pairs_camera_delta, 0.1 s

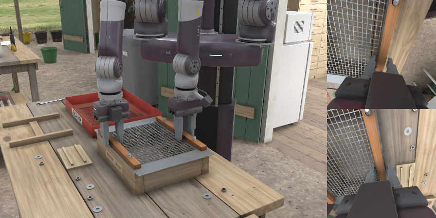R -153 94 1044, 0 94 33, -87 16 -46, 34. L 66 79 1086, -1 94 34, 87 -16 46, 34. Base. Camera 532, 0 -94 -34

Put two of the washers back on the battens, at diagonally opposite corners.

R: position x=+1 y=-4 z=+0 rotation rx=+0.0 ry=-0.2 rz=-0.1 | L: position x=+0 y=-4 z=-1 rotation rx=+0.1 ry=-0.3 rz=+0.0 | base forward=+0 left=+0 turn_left=+0.0
